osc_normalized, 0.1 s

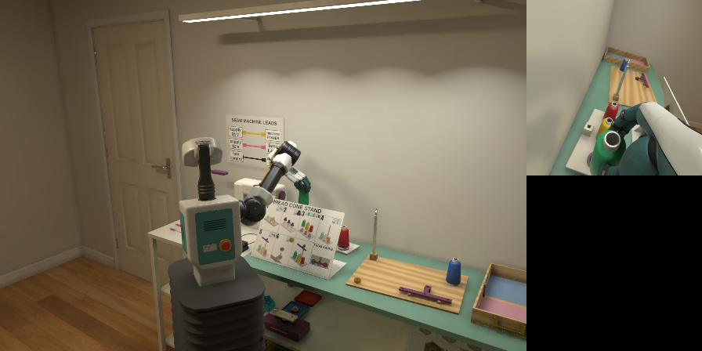R 408 -607 276, 8 -36 -93, -93 -36 6, 39, tips 15 19 124, 24 73 125, 6 73 125, -10 43 56, -22 42 51. Base. Camera -1453 344 912, 90 -35 -26, -37 -93 -2

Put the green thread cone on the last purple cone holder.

[-0.025, -0.007, -0.052, -0.013, -0.011, -0.042, 0.50, 0.000, 0.000, 0.000, 0.000, 0.000, 0.000, 0.000, 0.000, 0.000, 0.000, 0.000, 0.000, 0.000, 0.000, 0.000, 0.000, 0.000, 0.000]
